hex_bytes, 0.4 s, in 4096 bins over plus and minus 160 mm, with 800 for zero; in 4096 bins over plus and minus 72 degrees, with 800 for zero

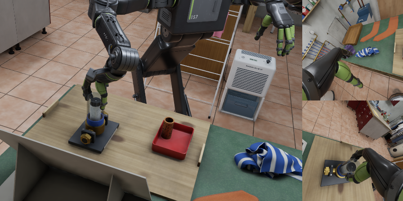R -105 617 842, 0 100 -2, -72 2 70, 53, tips 15 13 125, 24 80 125, 7 82 125, -11 43 56, -22 42 51. L 455 414 989, 0 100 0, -43 0 90, 96, tips 15 12 123, 21 -106 124, 4 -106 125, -13 -107 122, -28 -104 102. Base. Camera 777, 7 57 82, 99 -12 0

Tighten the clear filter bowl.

7FA80A8087FE7ED5A45988007C88008028278017FE81B8008037F58487F57FA82E800800800800800800000800800800800800800800800800800800800800800800800800800
